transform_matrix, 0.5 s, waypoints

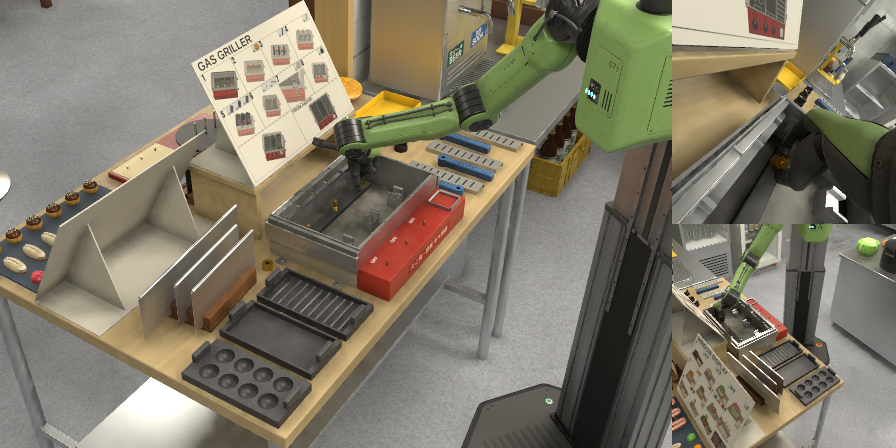R 360 -522 869, -2 -2 -100, -70 -71 2, 10, tips 12 29 124, 18 64 125, 6 45 63, -10 43 56. Base. Camera 1017 1040 2008, -28 -75 -60, -94 35 0
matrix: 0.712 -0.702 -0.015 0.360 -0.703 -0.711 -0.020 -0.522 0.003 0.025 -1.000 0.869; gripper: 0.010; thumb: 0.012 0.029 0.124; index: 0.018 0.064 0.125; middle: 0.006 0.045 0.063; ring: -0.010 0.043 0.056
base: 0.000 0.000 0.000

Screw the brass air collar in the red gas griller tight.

matrix: 0.709 -0.705 -0.015 0.361 -0.705 -0.709 -0.021 -0.522 0.004 0.026 -1.000 0.869; gripper: 0.020; thumb: 0.014 0.022 0.124; index: 0.017 0.072 0.126; middle: 0.006 0.043 0.069; ring: -0.010 0.042 0.060
